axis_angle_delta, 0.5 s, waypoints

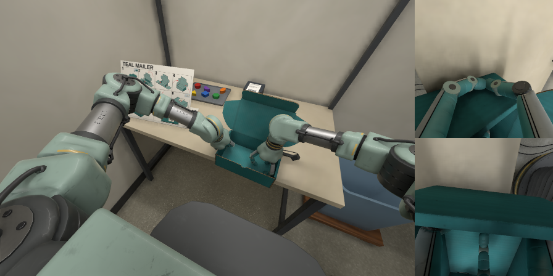R 542 -20 16, 4 2 -100, -89 45 -3, 42, tips 0 -28 145, 26 16 143, -24 14 145. L 582 169 32, 55 -11 -83, 74 52 43, 4, tips 0 10 142, 6 0 141, -11 -9 144. Base. Camera 94 35 597, 62 29 -73, 42 -91 0

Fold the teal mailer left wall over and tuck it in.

right position: -0.1 -0.1 -1.5; rotation: 0.89 -0.45 0.08 0.9; gripper: 4.6; thumb: 0.0 -0.1 0.0; index: 0.1 0.0 0.3; middle: -0.1 0.1 0.1
left position: 0.3 0.0 -1.4; rotation: 0.79 -0.61 0.00 6.8; gripper: 0.0; thumb: 0.0 -0.5 -0.2; index: -1.0 0.2 -0.6; middle: 1.4 1.3 -1.0
base: 0.0 0.0 0.0
